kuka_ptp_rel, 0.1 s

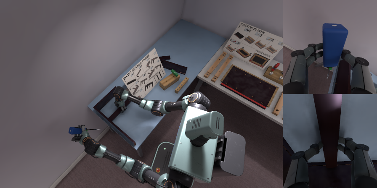R joints 39 -3 67 7 -103 -158, 623 -174 36, 5 16 -99, -95 32 0, 35, tips 0 -25 145, 12 27 146, -12 27 147. L joints 35 -5 84 12 -61 107, 766 140 206, 83 -27 -49, 1 -87 49, 35, tips 0 29 146, 12 -23 144, -12 -23 144. Torso joints 736. Base. Camera 205 235 1253, 22 -44 -87, -93 -37 -4

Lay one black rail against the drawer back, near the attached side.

R: PTP_REL {A1 -0.07, A2 0.01, A3 -0.28, A4 0.02, A5 0.36, A6 -0.14}
R: GRIP(20.4)
L: GRIP(20.1)
